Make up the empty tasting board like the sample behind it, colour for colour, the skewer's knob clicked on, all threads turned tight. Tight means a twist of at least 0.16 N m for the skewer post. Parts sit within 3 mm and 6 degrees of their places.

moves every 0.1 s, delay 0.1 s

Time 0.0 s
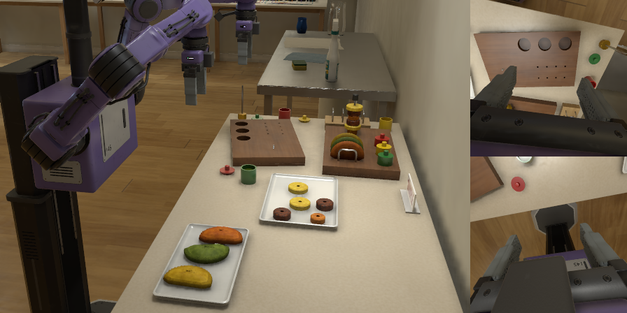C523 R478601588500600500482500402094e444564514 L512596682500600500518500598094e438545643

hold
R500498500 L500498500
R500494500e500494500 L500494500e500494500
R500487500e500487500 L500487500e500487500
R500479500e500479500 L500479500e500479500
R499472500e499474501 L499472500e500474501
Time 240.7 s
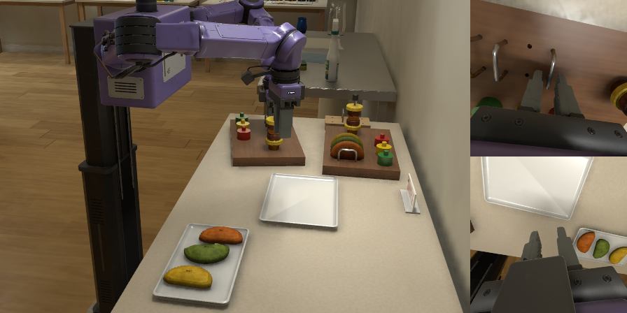C523 R532612551500600500524500403028e455549522 L535648672500600500504500400022e518562748

L527471515500484500500
L545475525500473500500
L559481531500466500500
L565486534500462500504
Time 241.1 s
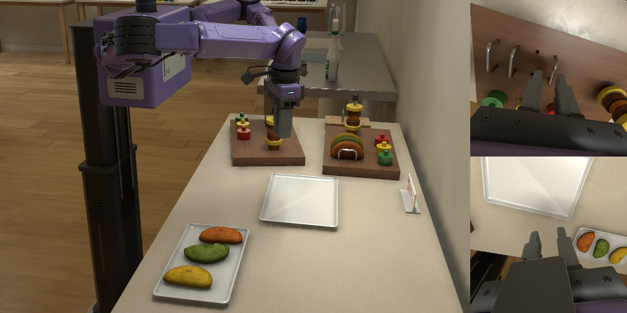C523 R532612551500600500524500403028e455549522 L542639675500600500517500402022e515560751

L567491535500460500500e502498497
L567494536501460500500e505500494
L567498536501460500500e509502489
L568501536501460500500
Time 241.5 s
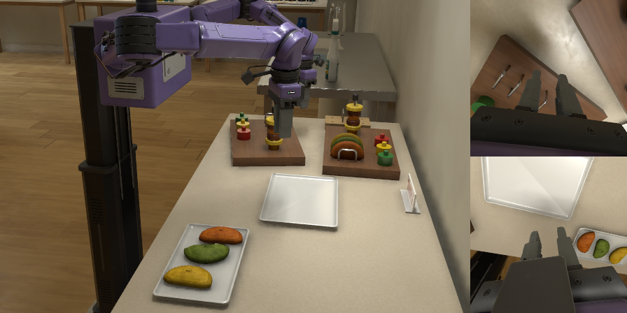C523 R532612551500600500524500403028e454549522 L563635686500600500557500418026e515558751

L568505536500460500500
L567508535500460499500
L564511534500462499500
L555512529501467499500
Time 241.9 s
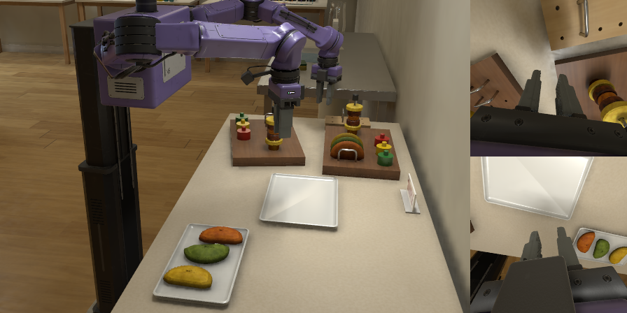C523 R532612551500600500524500403028e454549522 L585636698499600500587501451026e519559744

L543510522501475499500
L528507514501483499500
L515504507
hold
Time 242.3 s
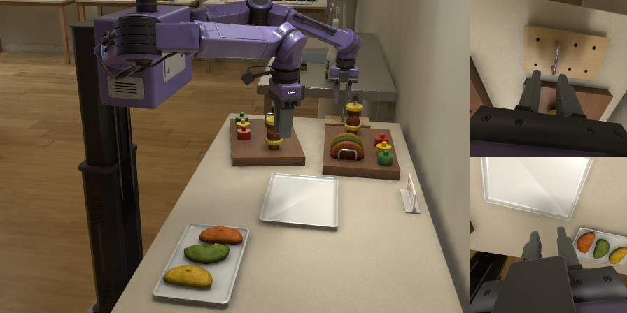C523 R533612551500600500524500403028e454549522 L600639706499600500598501481026e525563735

hold
hold
hold
hold
hold
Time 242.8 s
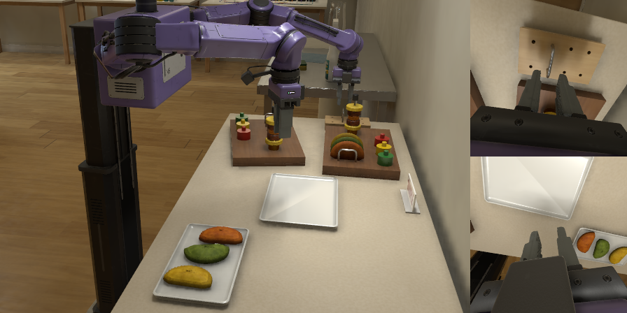C523 R532612551500600500524500403028e454549522 L602640707500600500599500484026e526563733

L500500501
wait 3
L499505500
L499510500
L499519500e501512500
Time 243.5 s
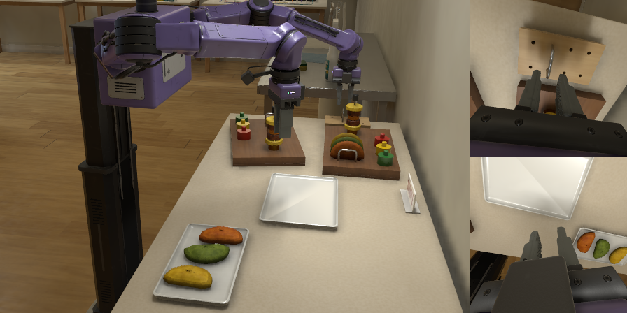C523 R532612551500600500524500403028e455549522 L602640707500600500599500484026e526563733

L500525500
L500525500
L500521500
L500513499
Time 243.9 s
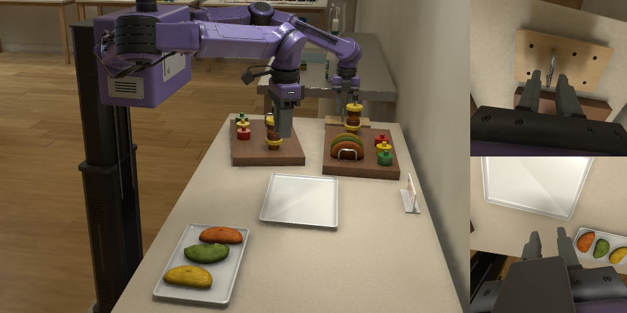C523 R532612551500600500524500403028e455549522 L602648707499600500599501484026e526567733

L500506500
hold
L500500500500500499474
hold
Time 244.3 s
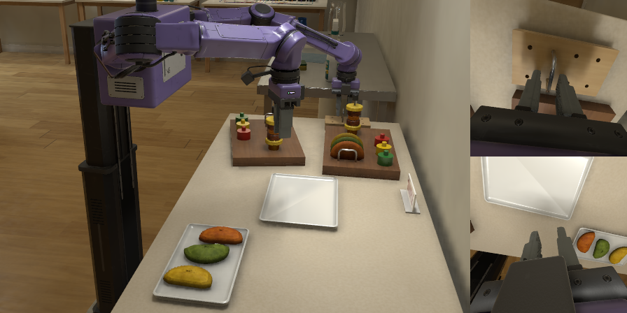C523 R532612551500600500524500403028e455549522 L602650707500600500599500484026e527569732

hold
hold
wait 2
R495502492500501500500 L500492500
R488504483500503500500 L500483500
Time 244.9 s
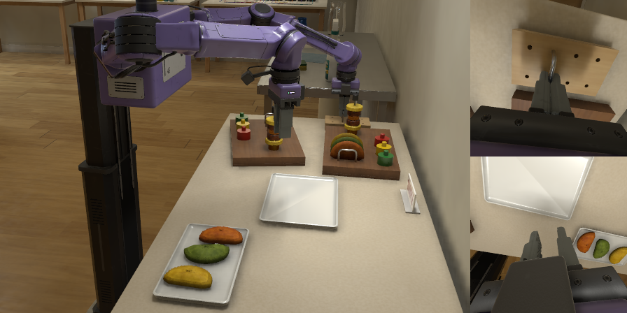C523 R532612551500600500524500403028e455549522 L602650707500600500599500484005e526569733

R477508466500506500500 L500469500
R467511452500509500540 L496459499500502500500
R459516441500510500540e449530482 L479458492500512500500
R456520437500511500526 L459465484500524500500
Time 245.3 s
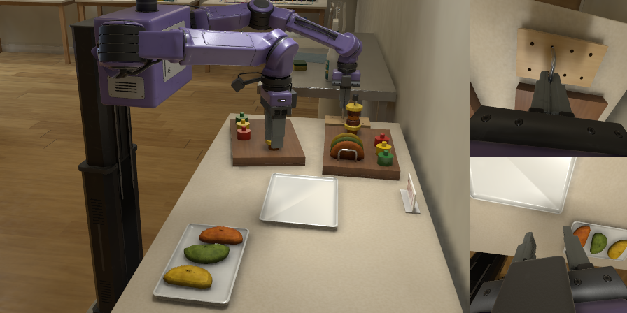C523 R525615540500600500517500402060e447552518 L602641707500600500599500483005e526565734

R455523436500511500500 L442476478500534500500
R455526436500512500500 L433484475500539501500e473490540
R456528437500512500500 L429490473500541501500e474497536
R456531437500512501500 L428493472500542501500
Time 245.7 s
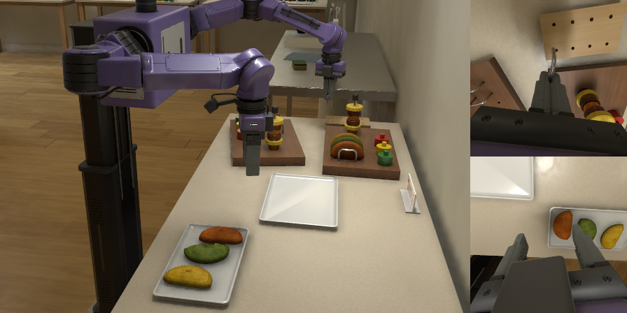C523 R511622520500600501505500400071e429563514 L584633700501600500587499450005e518558746

R457534437499511501500 L428494472500543501500
R457536437499511501500 L428495472500543501500
R457538438499511500500 L429499472500542501500
R458539439499511500500 L431505473500541501500
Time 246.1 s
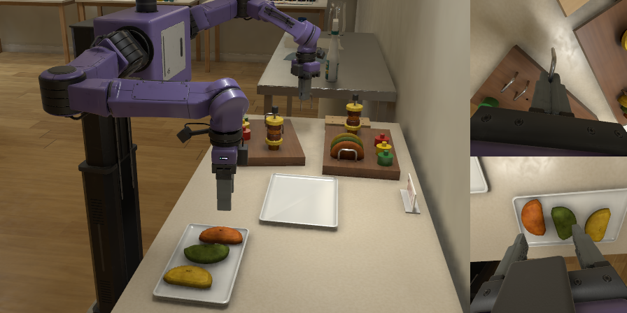C523 R497633500500600501492501400071e416575515 L561631691501600500554499416005e511558755

R459540441499510500500 L437516475500538501500e496509506
R462540445499510500500 L444525478500534501500
R469534455499508500500 L457527483500526501500
R478525466499506500500 L469523488499518500500
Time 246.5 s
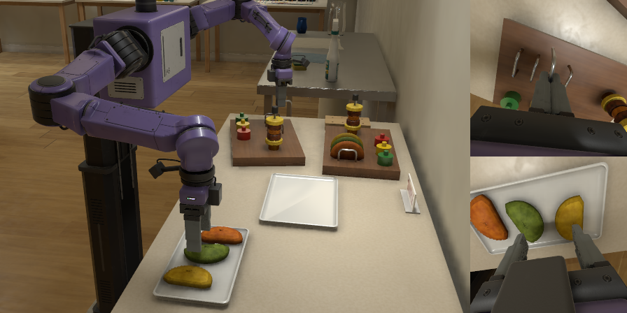C523 R484645481500600501481501402071e409581517 L541636683500600500516500401005e509560758

R487514480 L482514494499510500500
R494506490
hold
hold
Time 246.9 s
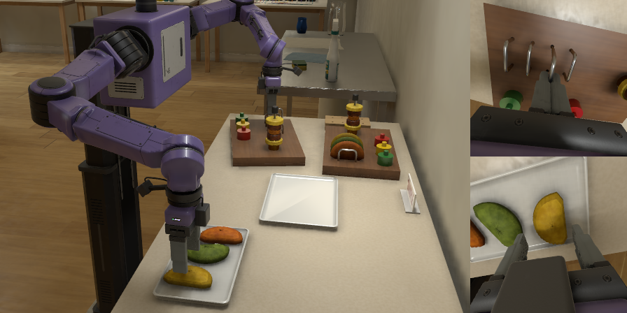C523 R480650475500600500477500403071e409581517 L535641681500600499504499400005e509562757

hold
L500501500
L500502500
L500505500501500499500
L500506500
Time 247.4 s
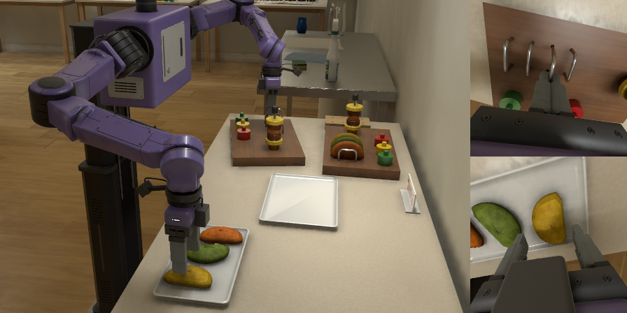C523 R480651474500600500477500403071e409581517 L535641681500600499504499400005e509562758

L500507500
L500507500
L500507500
L500507500
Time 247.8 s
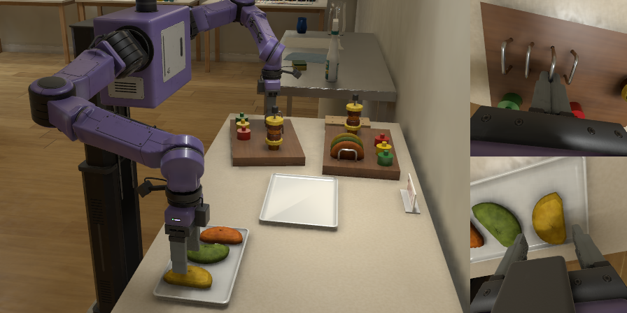C523 R480651474500600500477500403071e409581517 L535643681501600500504500400005e510562757

L500508500
L500508500
L500507500
L500507500
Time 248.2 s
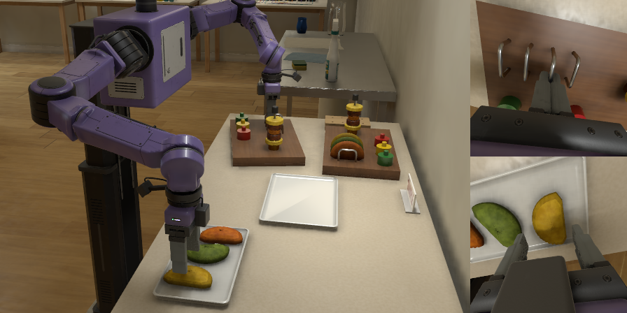C523 R480650474500600500477500403071e409581517 L535646681501600500504500400005e511563756

L500507500
L499507500
L500507500
L500507500
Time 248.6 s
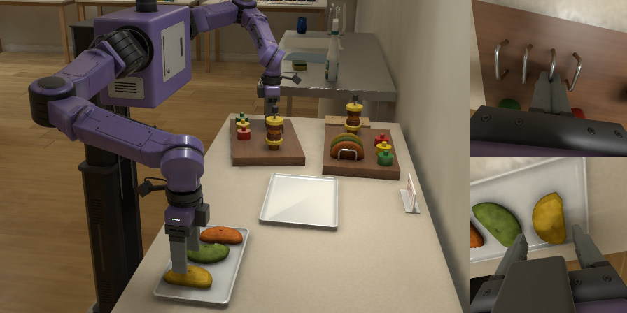C523 R480650474500600500477500403071e409581517 L535648681501600500504500400005e511564756

L500507500
hold
hold
hold
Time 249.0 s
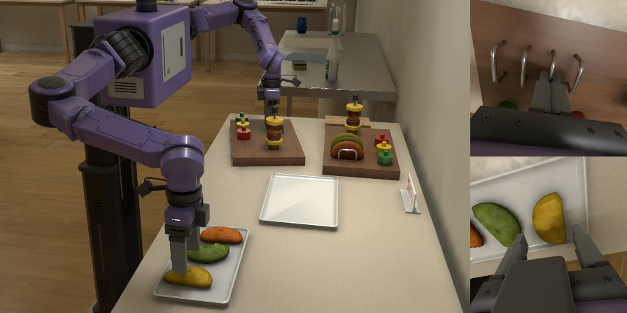C523 R480650474500600500477500403071e409581517 L535650681501600500504500400005e512564755

hold
R500500500500500500497 L500500500500500500517
R500500500500500500496
R500500500500500500497
hold
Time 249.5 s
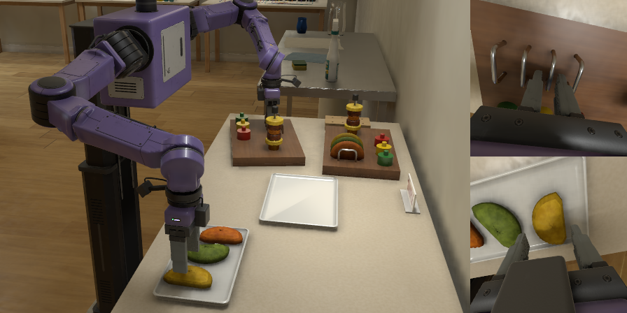C523 R480651474500600500477500403065e409581517 L535650681501600500504500400022e512564755

R499501500 L500498500
R499503500 L500494500
R498507500 L500486500
R497513500500499501500 L500476500e494495506
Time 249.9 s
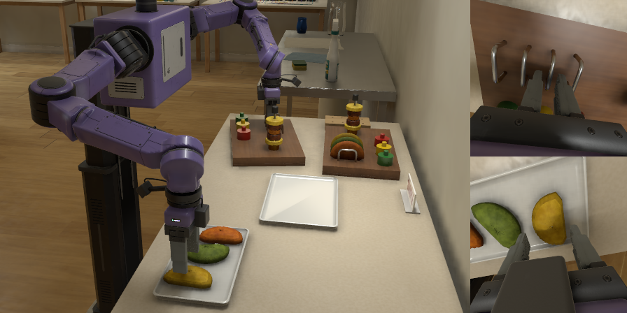C523 R480651474500600500477500403065e409581517 L535649681501600500504500400022e512564755

R497518500 L502465503
R498521500500499500500 L506456508
R499520500500499500497 L512449515
R499516500 L517444520
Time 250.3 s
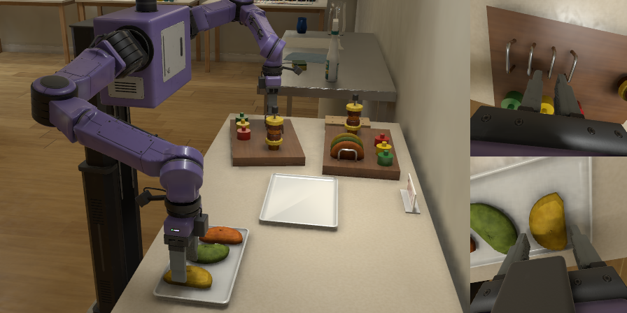C523 R479657474500600500478500402065e410581517 L536638682501600500504500400022e509562758

R499510500500500500496 L520443523
R500505500500500500497 L520444524
L518451521
R500500500500500499497 L515462517
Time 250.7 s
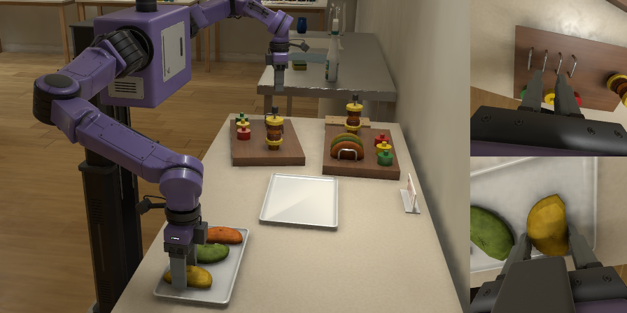C523 R479660474499600500478500402059e411580517 L542620689501600500504500400022e503558762

L510476511
L505488506
R500500500500500500497
hold
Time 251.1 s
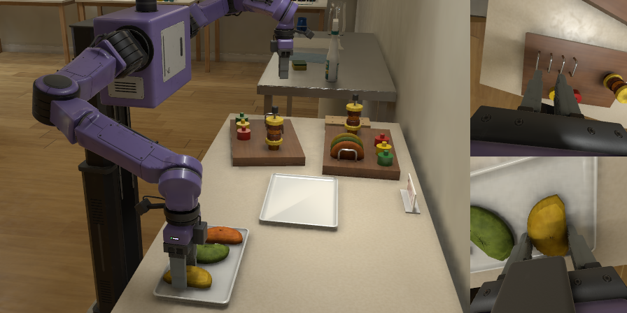C523 R479660474500600500478500402056e411580517 L545612693501600500503500400022e500556764

hold
R500495501 L498497492498499501500e504501497
R501489502 L496493482495498503500
R503478509502499501497 L491487464490497507500
R506470518504498501496 L487483448485495510516
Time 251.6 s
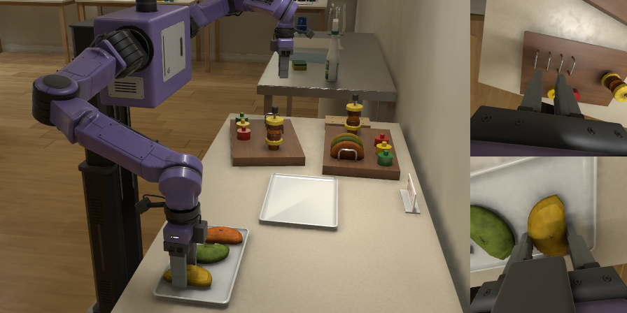C523 R479659474500600500478500402055e410580517 L545611691500600498504498400022e501556763

R511464534507497502508 L485479435481494512500
R515463549509496503500 L483478427479493513500
R518463560511495504500 L482479423477493514500e522494476
R520463567512495504500 L482481421476492514500e522500477
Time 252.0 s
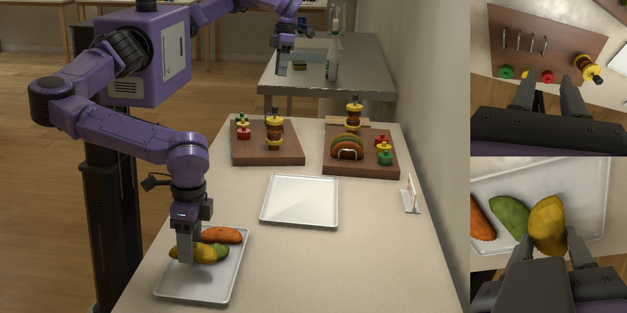C523 R482649483499600506481505402054e408581517 L541605672489597480511481402038e507552757

R521464569513494505500 L482484420474492513500
R522464571514494505500 L483486419474492513500
R522466572514494505500 L483489419473492512500
R521467572514494506500 L483491419473492512500
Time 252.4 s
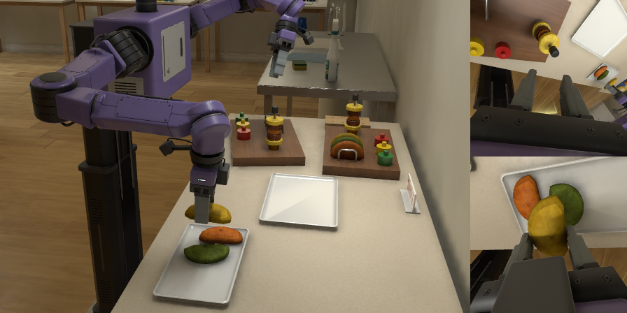C523 R488637505493598518486517402054e411578516 L535600647478586454524460412038e514552749

R521468572514494506500 L484494422474492511500
R521469573514494506500 L485496427475492509500e521521472
R522470574514494506500 L488498441480493507500
R522471574514494506500 L491499457484495505500
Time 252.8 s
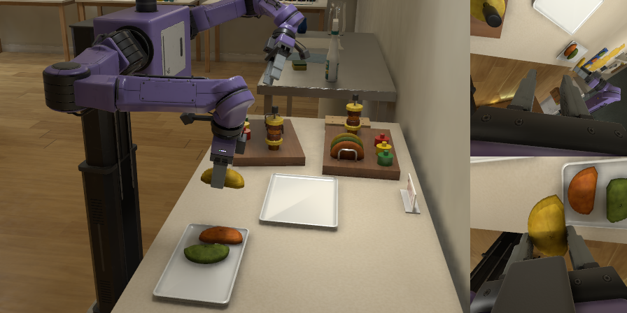C523 R495627527486594532491531405054e420571514 L529597621473567431537441428038e521555740

R522472574514494507500 L495499476
R522473575514494507500
R522474575514494507500 L500500497
R522475575514494507500e550477511
